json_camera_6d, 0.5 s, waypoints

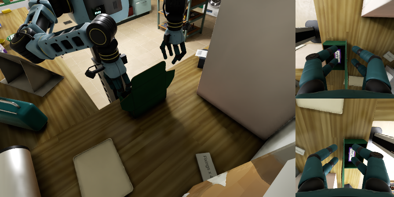R -109 -42 577, 7 65 76, -63 -56 53, 33, tips 19 -25 131, 19 25 131, -19 25 131, -19 -25 131. L 112 -187 682, 6 65 76, 63 57 -53, 33, tips 18 24 131, 19 -25 131, -19 -25 131, -19 25 131. Base. Camera 656, -6 -65 -76
{"right": {"position": [-0.109, -0.042, 0.577], "rotation": [-0.775, 0.514, -0.369, -0.629, -0.565, 0.535], "gripper": 0.033, "thumb": [0.019, -0.025, 0.131], "index": [0.019, 0.025, 0.131], "middle": [-0.019, 0.025, 0.131], "ring": [-0.019, -0.025, 0.131]}, "left": {"position": [0.112, -0.187, 0.682], "rotation": [0.776, -0.509, 0.373, 0.628, 0.566, -0.534], "gripper": 0.033, "thumb": [0.018, 0.024, 0.131], "index": [0.019, -0.025, 0.131], "middle": [-0.019, -0.025, 0.131], "ring": [-0.019, 0.025, 0.131]}, "base": [0.000, 0.000, 0.000]}

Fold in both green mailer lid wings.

{"right": {"position": [-0.097, -0.001, 0.623], "rotation": [-0.780, 0.510, -0.363, -0.620, -0.553, 0.556], "gripper": 0.021, "thumb": [0.019, -0.018, 0.130], "index": [0.019, 0.015, 0.129], "middle": [-0.019, 0.014, 0.129], "ring": [-0.019, -0.015, 0.129]}, "left": {"position": [0.116, -0.138, 0.723], "rotation": [0.781, -0.509, 0.363, 0.620, 0.553, -0.557], "gripper": 0.021, "thumb": [0.019, 0.018, 0.131], "index": [0.019, -0.018, 0.131], "middle": [-0.019, -0.018, 0.131], "ring": [-0.019, 0.018, 0.131]}, "base": [0.000, 0.000, 0.000]}
